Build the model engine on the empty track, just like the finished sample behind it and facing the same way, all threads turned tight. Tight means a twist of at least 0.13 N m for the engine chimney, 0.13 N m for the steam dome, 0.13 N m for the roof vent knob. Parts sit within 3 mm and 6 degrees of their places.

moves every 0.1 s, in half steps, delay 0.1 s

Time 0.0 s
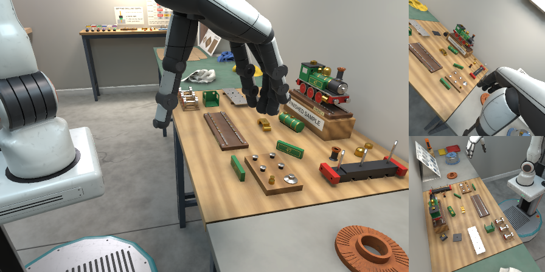C529 R506538340500600500590500544136t521485675i530648677m506649678r482650673l460647646e401464388

hold
Ri499500500m500497500
Ri497500500m500473498r500485502l500497502
Ri494500500m501438479r501441491l502469509
Ri493500499m502425446r502417458l509424494
Rm503448440r503433425l510416454
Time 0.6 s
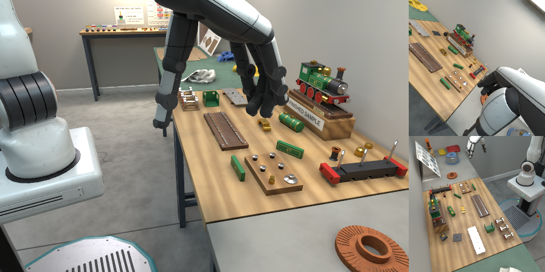C529 R506538340500600500590500544117t521484675i525648677m506597664r483604669l462623654e401464388

Rm502480460r502472437l506449436
Rr501496469l501488453
Rm500499491r501500493l500502480
R499500502i500501500r500500497l501502492
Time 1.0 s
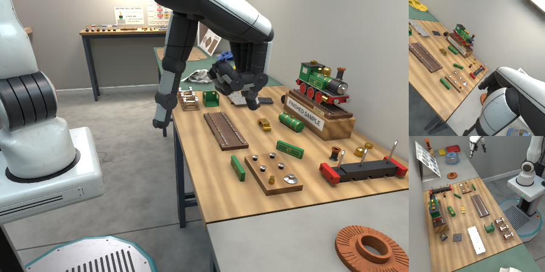C529 R506538340500600500590500544097t521484675i522643678m509562612r485557597l469554592e401464388

R499500510t500506501i500496500r500500498
R501498527501502498500t500511501i500490500
R503498544500504497500t500514501i500488500
R501498558500506497500t500513500i500489500
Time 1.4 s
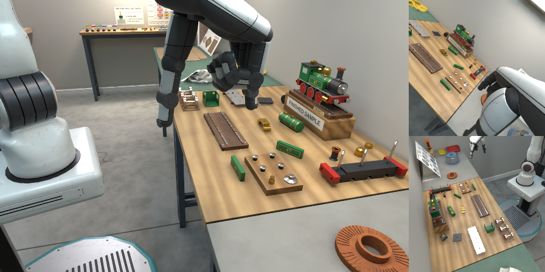C529 R506538343500600500590500544087t522491676i522637678m509562606r486557594l470556585e400464389

R501498564500506497500t500512500i500488500
R500498562503504497500t500512500i500489500
R500498552503504497500t500512500i500489500
R502500538t500511500i500489500
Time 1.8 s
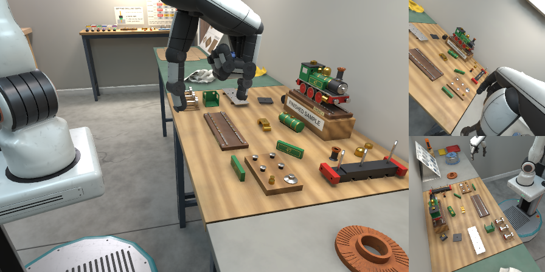C529 R507538356502600500592498540062t522508677i522621678m509562606r486557594l470556585e392464394

R500500521t500510500i500495500
R499500507501500498500t500503500i500496500
Rt500503500
Rt500501500i500497500m500500499
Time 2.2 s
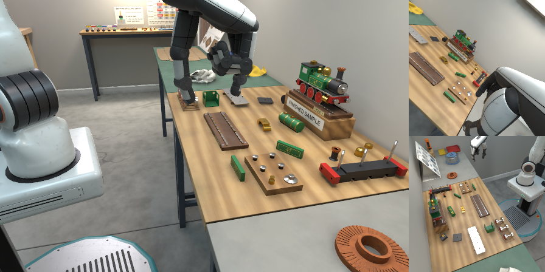C529 R507538361503600500592497539046t522520677i522612678m509562606r486557594l470556585e388465395

Rt499500500i499500500
Rt500502500i500498500 B501503500
Rt500502500i500501500 B502512500
B504524500
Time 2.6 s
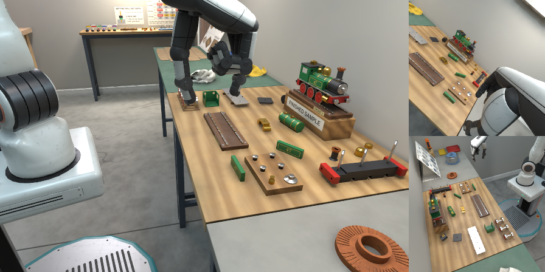C529 R507538361503600501592496539044t521521677i521610678m509562605r486557594l470556585e388465395

B506536499
B508545499
B510552499
B511558500
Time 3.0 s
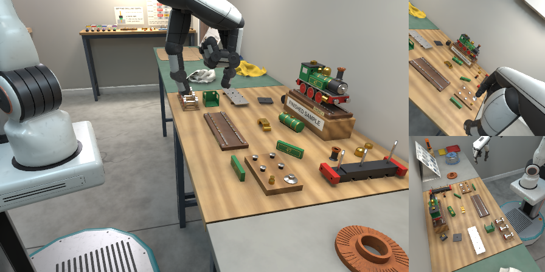C529 R502538378503600501592496539043t521522677i522611678m509562605r486557594l470556585e383465415

B512563499
B511563499
B511562499
B510558500
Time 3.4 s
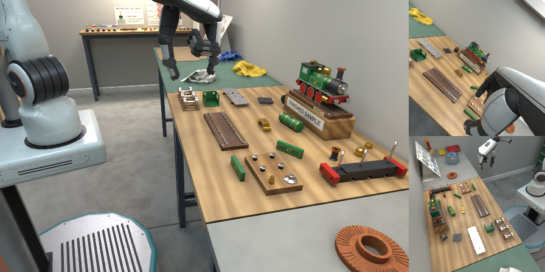C529 R496538401503600501592497538043t521522677i522611678m509562605r486557594l470556585e377465436

B510552499
B508543499
B506535500
B504524500
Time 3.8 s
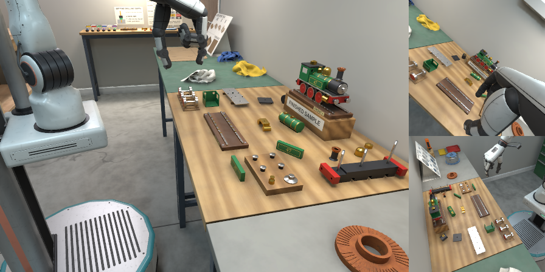C529 R489538424504600500592497538043t521522677i522611678m509562605r486557594l470556585e371465458

B502512500
hold
hold
hold
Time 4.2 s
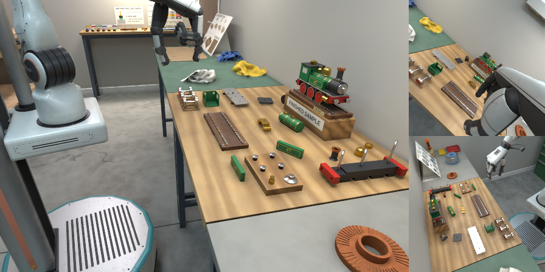C529 R487538430504600500592497538043t521522677i522611678m509562605r486557594l470556585e369465465

hold
hold
R500504500
R500516500e500516500
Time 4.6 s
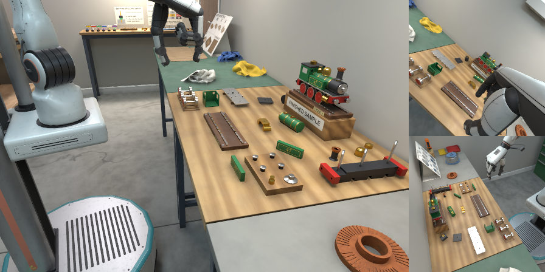C529 R488538430503600501592497538043t521522677i522611678m509562605r486557594l470556585e369465464

R500532500e500534500
R499544502m500500501e500544500
R500550500e500542500
R500548500e500542500
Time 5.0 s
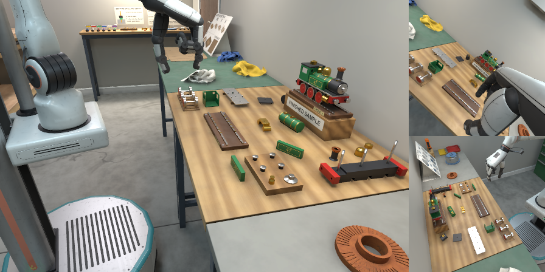C529 R488544430503600501592497538043t521522677i522611678m509562605r486557594l470556585e369471464

R500542500e500542500
R499540502e499542502
R499540502e499542502
R499540502e500542500
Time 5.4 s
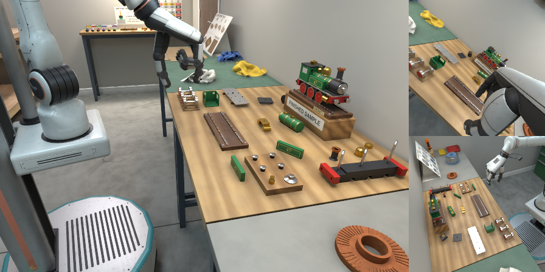C529 R488554430503600501592497538043t521522677i522611678m509562606r486557594l470556585e369480464

R500538500e500542500
R500526500e499540502
hold
hold
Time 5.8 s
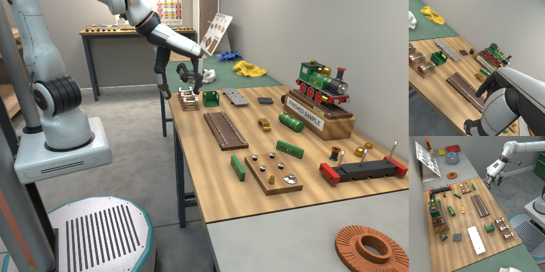C529 R488562430503600501592496538043t521522677i522611678m509562606r486557594l470556585e369489464

hold
hold
hold
R500508521499504502500
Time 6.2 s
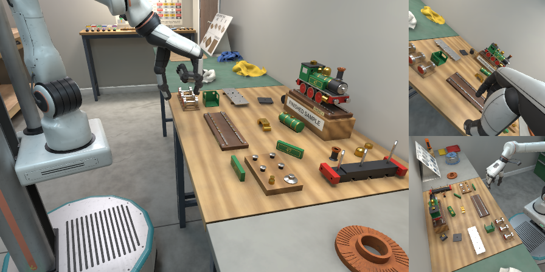C529 R488562430504600501592496538043t521522677i522611678m509562606r486557594l470556585e369490464

R503514547497508503500
R507520573495510503500
R507524589493512505500
R506528599495514503500
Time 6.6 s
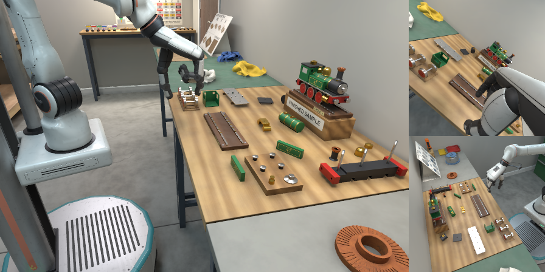C529 R488565439501600498594499533043t521522677i522611678m509562606r486557594l470556585e364490465

R507530604496514502500
R505532606500510497500
R504532605504508493500
R502532603506504490500
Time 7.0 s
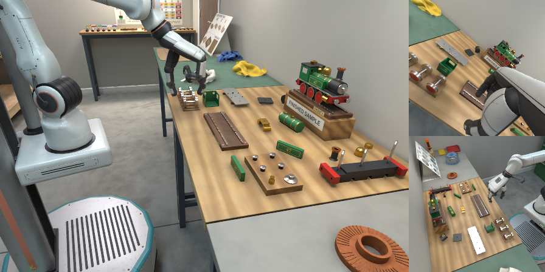C529 R490573464499600495597502523043t521522677i522611678m509562606r486557594l470556585e358492458

R502530601507502485500
R502530598510500482500
R502528588510500485500
R500532562509500489500
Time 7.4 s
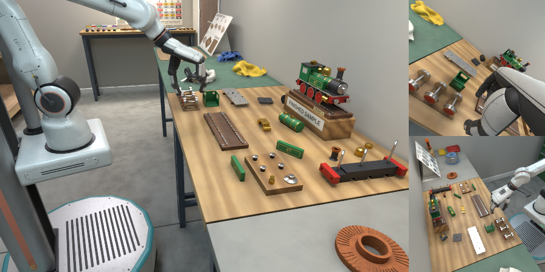C529 R491579485509600499597491521043t521522677i522611678m509562606r486557594l470556585e357492452

R500532537506500492500
R498520514
R499508504
hold
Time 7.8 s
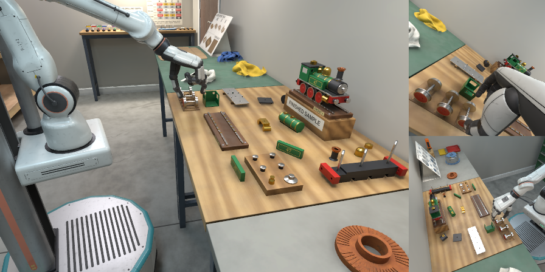C529 R492584492514599502597486521043t521522677i522611678m509562606r486557594l470556585e359492451

hold
hold
hold
R500498497
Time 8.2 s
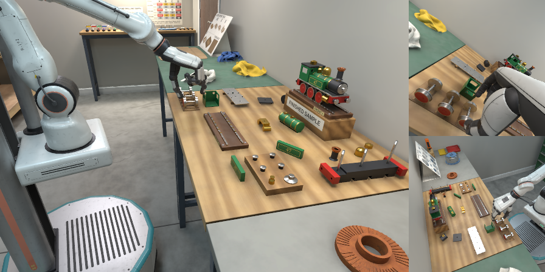C529 R492585493514599503597486521043t521522677i522611678m509562606r486557594l470556585e359492451

R501498496
hold
hold
hold
R495516496
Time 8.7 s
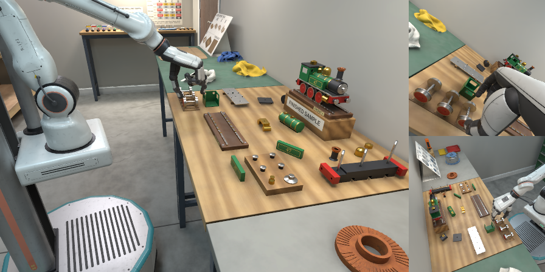C529 R492584492514599503597486521043t521522677i522611678m509562606r486557594l470556585e359492451

R492534494
R495538493
R498530496
R498516499
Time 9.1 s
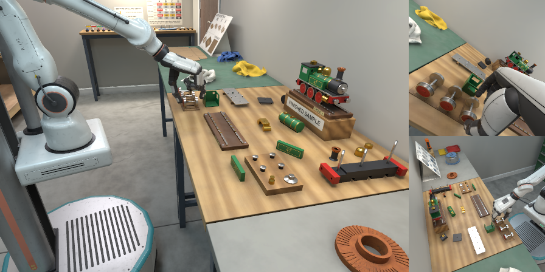C529 R491590491514599503597486521043t521522677i522611678m509562606r486557594l470556585e360491452

hold
hold
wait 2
Rt500506500i500495500
hold
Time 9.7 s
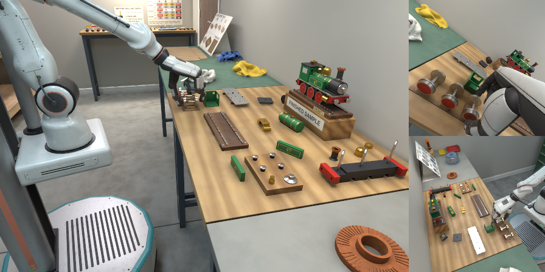C529 R491592491514599503597486521042t521522677i522611678m509562606r486557594l470556585e361491452

Rt500505500i500495500
Rt500504500i500494500
Rt500499500
Ri500494500
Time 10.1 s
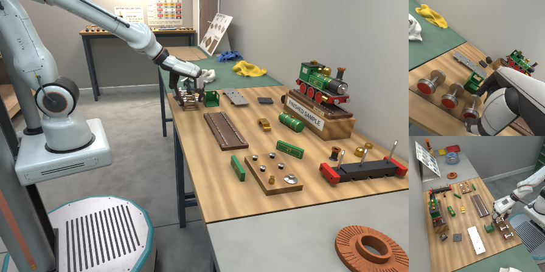C529 R491592491514599503597486521034t522528677i522605678m509562606r486557594l470556585e361491452

Rt500505499i500496499m500500499
Rt501513498i501490498m500500496r500501496l500500497
Rt501519497i501485496m500499495r500500496l501500496
Rt501518497i502483496m500500495r500500496l501501496
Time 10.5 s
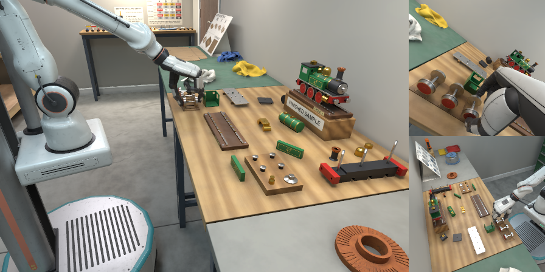C529 R491592491514599503597486521032t522528676i522602678m509562604r486557593l470556584e361491452

R501488498t501518497i502483496m500500495r500500496l501501496
R500466497m500500496r500501496
R510446485m500500496r500501496l500501497
R527440465m500500496r500501496l500501497
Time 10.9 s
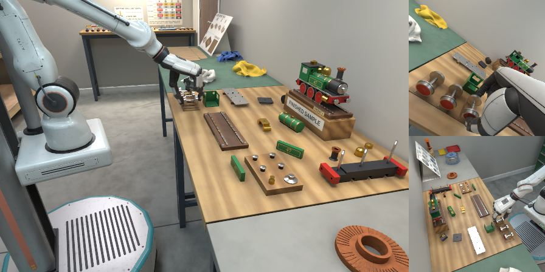C529 R491587491514599503597486521031t522529677i522601678m509561597r486557586l470557578e358492452

R545452443m500500496r500501496l500501497
R557474425m500500496r500501496l500501497
R565496416
R564510418498500499500m500502498r499502498l500501498
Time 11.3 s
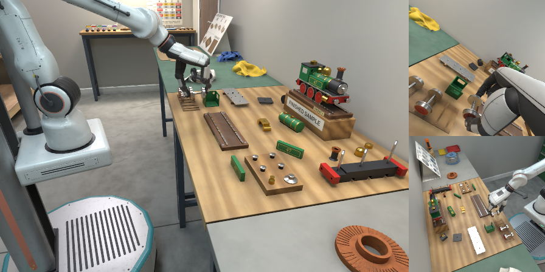C529 R500579480513599503597486521031t522529677i522601678m509561592r486558582l469558575e362491456

R564516418
R558518424m500502498r499502499
R546520439
R530524458
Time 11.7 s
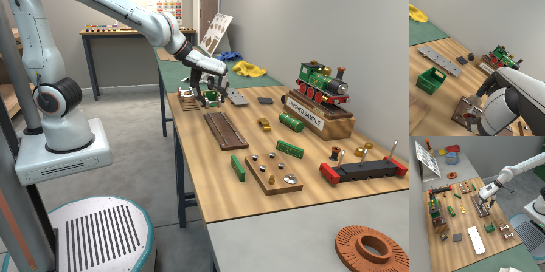C529 R513582462513599503597487521032t522529677i522601678m509564590r485560580l469559573e377489458

R514520477
R505508491
hold
hold
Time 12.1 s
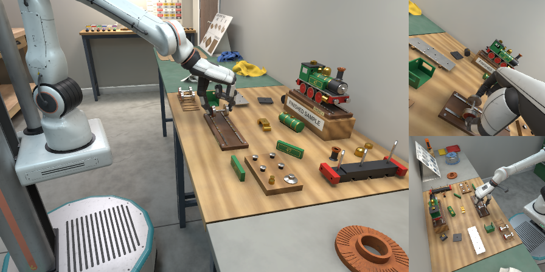C529 R518587456513599503597486521032t522529677i522601678m509564589r485561580l469559573e384489457

hold
hold
hold
R496498502
hold
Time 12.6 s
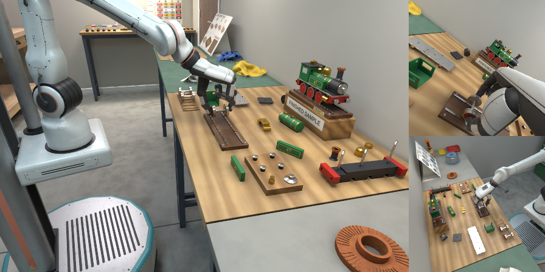C529 R518586456514599502597486521032t522529677i522601678m509564589r485561580l469559573e384489457

hold
hold
R500498500
R500498500500502503500
R500502500499502504500
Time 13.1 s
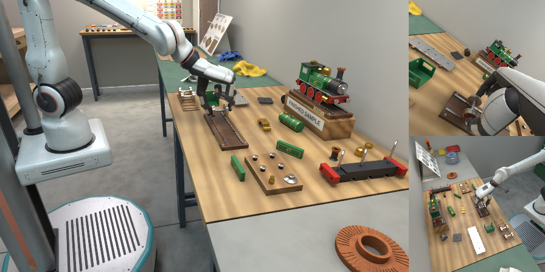C529 R518586456514599502597486521032t522529677i522601678m509564589r485561580l469559573e383489457

R499504502
R499508502
R500508500
R498504499
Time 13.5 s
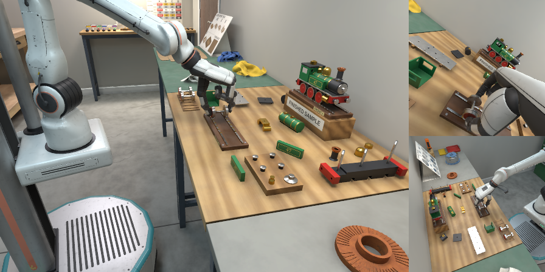C529 R518588457512599502597488520032t522529677i522601678m509564589r485561580l469559573e385489457

R498500499
hold
hold
Rt501510499i501492499
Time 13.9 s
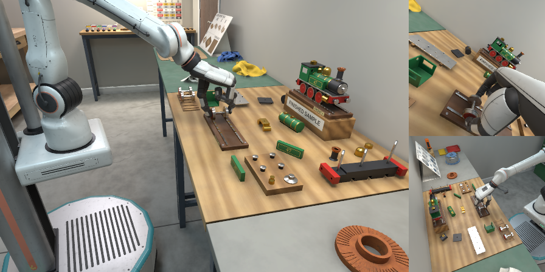C529 R518589456512599502597488520032t522529677i522601678m509564589r485561580l469559573e385489457

Rt500499500i500499500
Ri500501500
Rt500499500i500501500
Rt500498500i500502500
